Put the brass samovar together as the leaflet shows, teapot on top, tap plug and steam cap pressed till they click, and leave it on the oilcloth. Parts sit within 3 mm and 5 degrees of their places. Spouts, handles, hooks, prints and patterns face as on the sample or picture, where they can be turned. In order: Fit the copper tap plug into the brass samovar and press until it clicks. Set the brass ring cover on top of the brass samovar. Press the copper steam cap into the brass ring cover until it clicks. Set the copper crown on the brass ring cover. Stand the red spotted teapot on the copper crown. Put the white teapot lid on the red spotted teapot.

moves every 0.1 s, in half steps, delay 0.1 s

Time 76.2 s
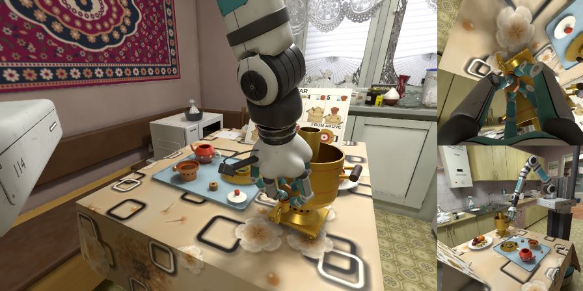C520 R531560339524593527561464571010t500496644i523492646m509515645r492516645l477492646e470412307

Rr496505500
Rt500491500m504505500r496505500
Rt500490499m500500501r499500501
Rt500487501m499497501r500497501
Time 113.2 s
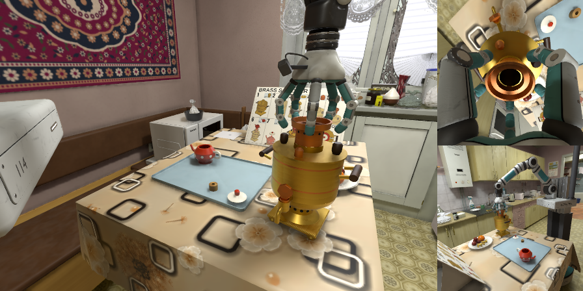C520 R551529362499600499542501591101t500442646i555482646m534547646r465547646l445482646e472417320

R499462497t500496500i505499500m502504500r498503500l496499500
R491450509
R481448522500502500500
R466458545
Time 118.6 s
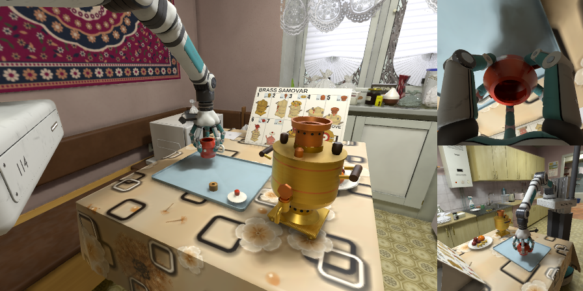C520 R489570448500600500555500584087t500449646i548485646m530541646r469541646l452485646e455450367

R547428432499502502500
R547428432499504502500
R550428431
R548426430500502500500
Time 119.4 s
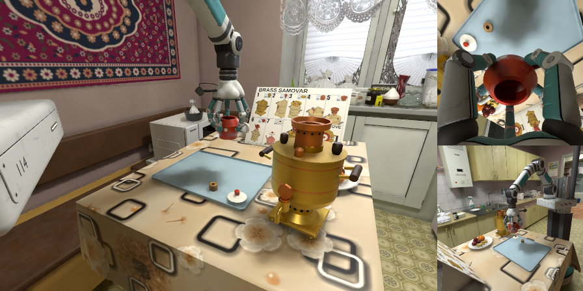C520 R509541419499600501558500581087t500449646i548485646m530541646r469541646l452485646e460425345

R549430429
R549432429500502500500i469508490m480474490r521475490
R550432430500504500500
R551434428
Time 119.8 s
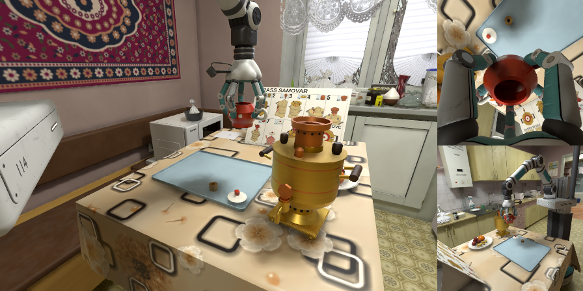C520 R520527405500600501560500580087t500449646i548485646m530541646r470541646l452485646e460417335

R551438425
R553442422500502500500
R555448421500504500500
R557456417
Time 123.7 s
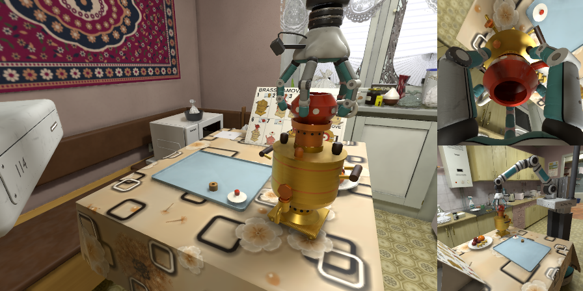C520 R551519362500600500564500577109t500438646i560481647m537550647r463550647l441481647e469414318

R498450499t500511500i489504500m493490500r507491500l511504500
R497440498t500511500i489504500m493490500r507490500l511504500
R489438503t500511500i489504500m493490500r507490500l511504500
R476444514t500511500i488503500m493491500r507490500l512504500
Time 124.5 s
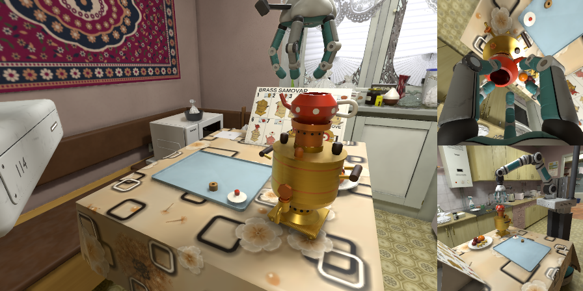C520 R540501370502600500564499577055t500465647i534489647m521529647r479529647l467489647e457406316

R414522548t500503499i496501498m497496498r503496498l504502498
R416538545503500499500t500509496i487504494m492489494r508488494l513505494
R420552540505502498500t500502500i498501500m499498500r502498500l502501500
R428562535t500502502i499500502m499499502r501499502l501500502
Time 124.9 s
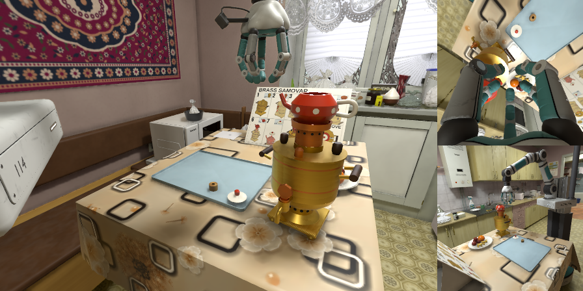C520 R522507381503600502565496576032t500475644i523493644m514519644r486519644l478493644e449404317

R433572529504502497500t500498502i503499503m502503503r498503503l496498503
R442582523t500507497i490503496m494491496r506491496l510503496
R451590514504500497500t500501500i499500500m500499500r500499500l501500500
R463594509504500497500m501501501r499501501l499500501
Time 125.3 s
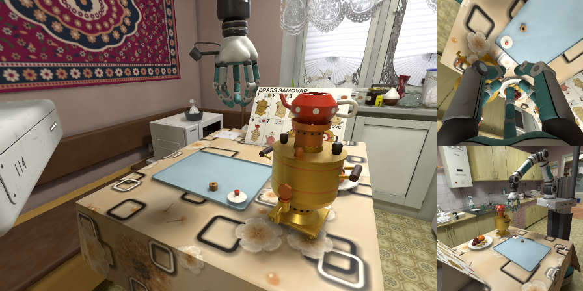C520 R509524387505600504566493575026t500478645i520493645m512517645r488516645l480493645e448405322

R471598502504502497500r497504502
R481602497505502498500
R491602491505502498500
R503602486504500497500
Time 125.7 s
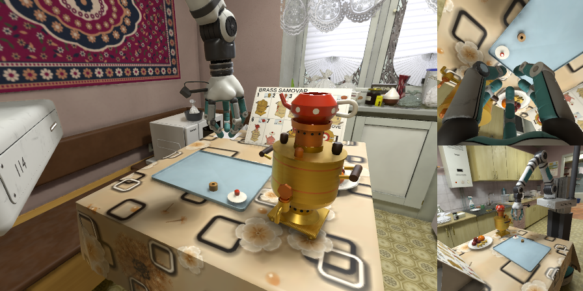C520 R503546388507600507567490574033t500476647i523492646m514519647r486519647l477493647e454411330

R511600481504500497500
R519596478504502497500
R523586479504502497500
R524574481
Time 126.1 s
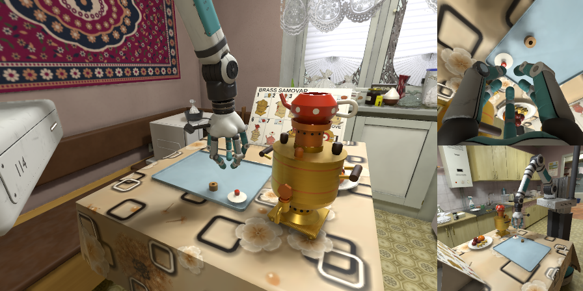C520 R506567385508599509567488573033t500476647i523492646m515520647r486520647l477493647e464421338

R519558486501500498500
R513542493
R506526497501500498500
R501512498
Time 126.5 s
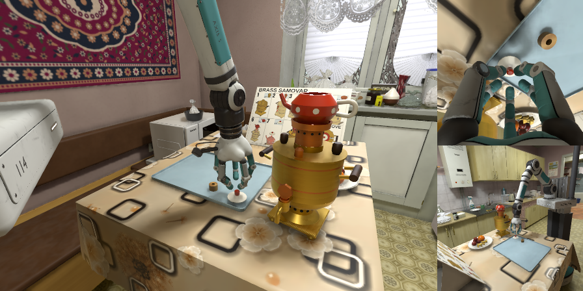C520 R510579383509599509567487573033t500476647i523492646m515520647r486520647l477493647e470428341

hold
hold
hold
R500512500t500503500i498501500m498497500r502497500l503501500
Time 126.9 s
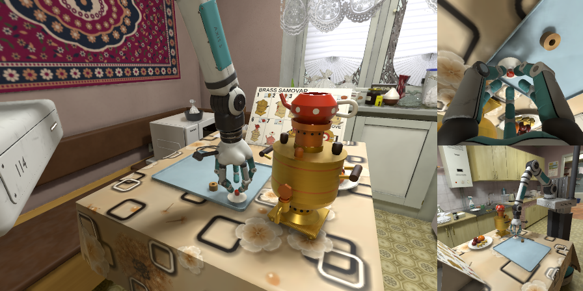C520 R510580383510599510567486573033t500476647i523492646m515520647r486520647l477493647e470429341

R503526502t500505500i496501500m497496500r503496500l505501500
R503530502t500505500m496496500r503496500
R502524501t500505500i496502500m496495500r503496500l505502500
Rt500505500i496502500m496495500r503496500l505502500
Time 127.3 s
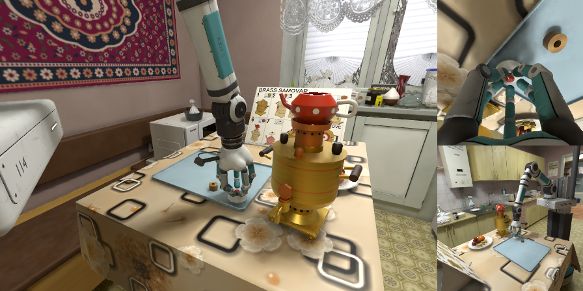C520 R511586384509599510567487573022t500481647i520493646m511515647r488516647l482494647e472433344

R501502498t500505500i496502501m497495500r503496500l505502500
R499498497t500505500i495501500m496495499r504495500l506502500
Ri495501500r504495500l506502500
Rt500500499i494502499m499499499r501499499l501500499
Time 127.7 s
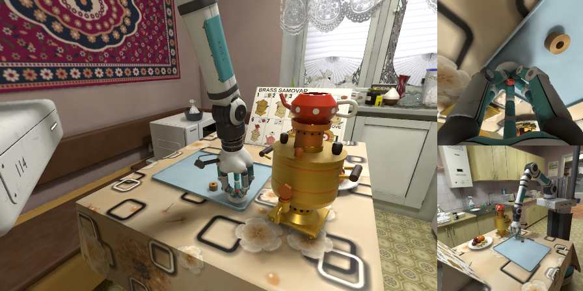C520 R511586384510599510567486573014t500485648i515495647m509512648r491512648l486495648e472434344

Ri497501500
Rt500510495i489504493m491488492r509488492l514505492
Rt500518491i480506486m486480485r515479485l524508485
Rt500517491i480507486m486480485l524508485
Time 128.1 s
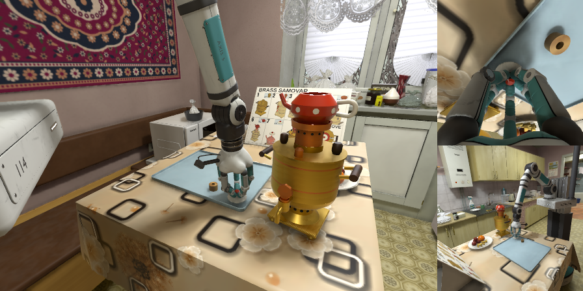C520 R511586384510599510567486573012t500487647i513496647m508511647r492511647l487496647e472434344

Rr514480485
hold
Rm486482485r513480485
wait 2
R498484499
R496466500
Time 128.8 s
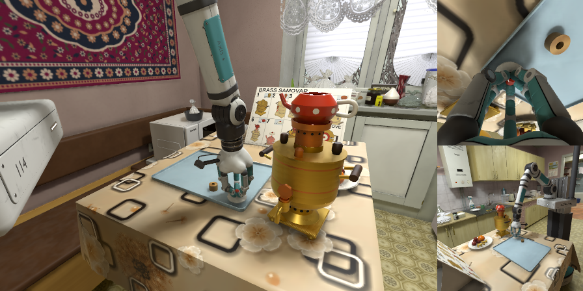C520 R511586384510599510567486573011t500487647i513496646m508511647r492511647l487496647e472433344

R488448500
R479436500
R479420493
R482408483
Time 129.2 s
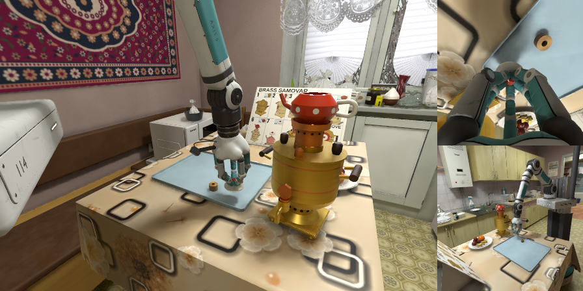C520 R508572384510599510567486573011t500487647i513496646m508511647r492511647l487496647e465423339

R489400475t500517490i479507485m485481485r513478484l524508484
R494396469500498500500t500519488i476508482m483479482r515476481l527508481
R502396467t500521487i474508480m481477479r517474478l529509479
R510398466t500522486i473509479m481476478r518473477l530510477
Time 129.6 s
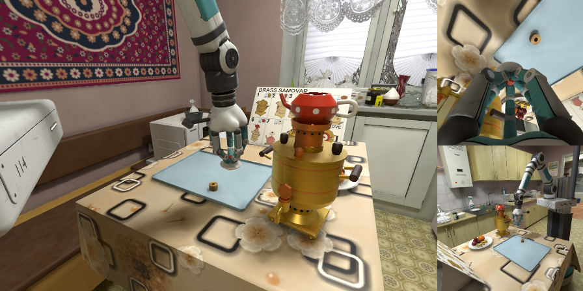C520 R506551378510599510566486573011t500487647i512496646m508511647r492511647l487496647e455409326

R515400465
R520400463
R526402462500498500500
R532404463
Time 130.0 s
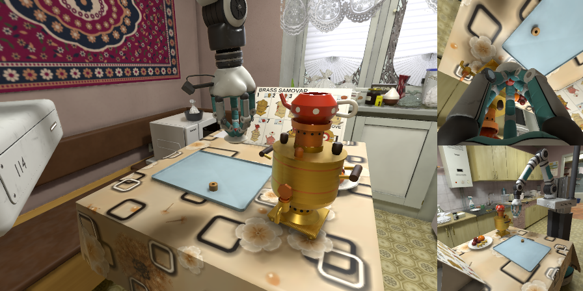C520 R511530371510599510566485574011t500487647i512496646m508511647r492511647l487496647e446401313

R540408465
R546410466
R555414467500498500500
R563418469
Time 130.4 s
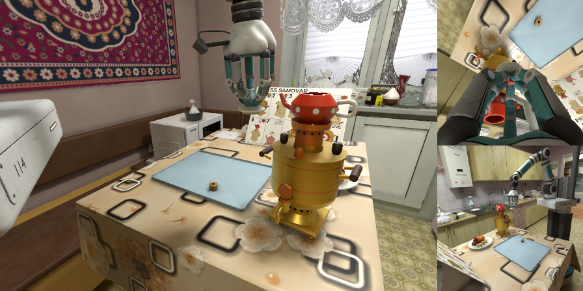C520 R520510364510599511565485574011t500487647i512496646m508511647r492511647l487496647e441399306

R572428474
R580438480
R586456489
R586476497500498500500
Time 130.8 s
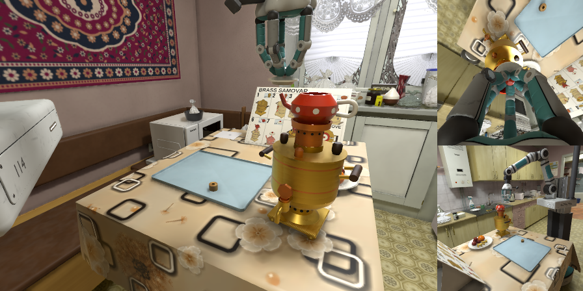C520 R537497360510599511565486575011t500487647i512496646m508511647r492511647l487496647e448401307

R576498503
R558514507
R533524507t500516490i479506485m485482485r513478484l523508484
R512526502t500515491i480506486m486483486r512479485l523507485
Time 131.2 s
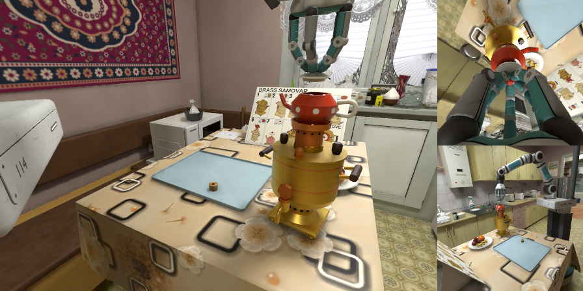C520 R550500362509599511564486575011t500487647i512496646m508511647r492511647l487496647e458406311

R501516498
hold
R499500497
hold
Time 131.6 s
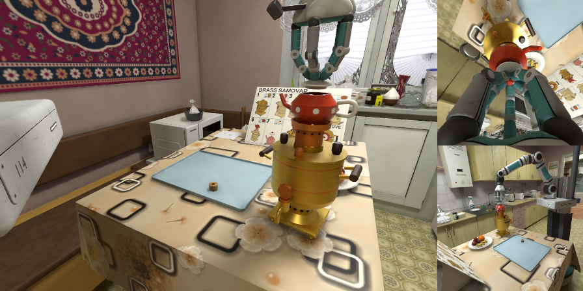C520 R551502362510599511564486575011t500487647i512496646m508511647r492511647l487496647e459406311

hold
hold
R498502499498500499500
R498506499
R498510499
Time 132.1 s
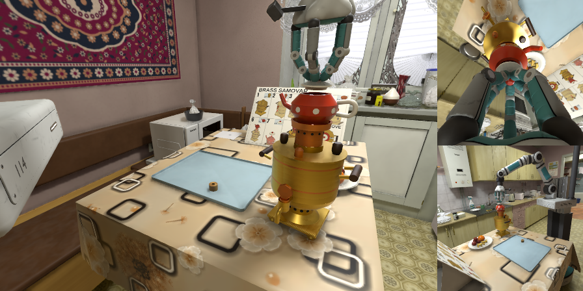C520 R551503362510599510564486575011t500487647i512496646m508511647r492511647l487496647e459406312

R499510497
R499510497
R499508497
R499506497
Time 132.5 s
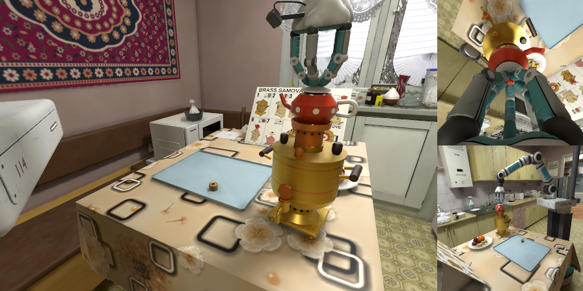C520 R551506362510599510564486575011t500487647i512496646m508511647r492511647l487496647e460407312

R499504497t499516491i480505486l523509485
R499502497
hold
hold
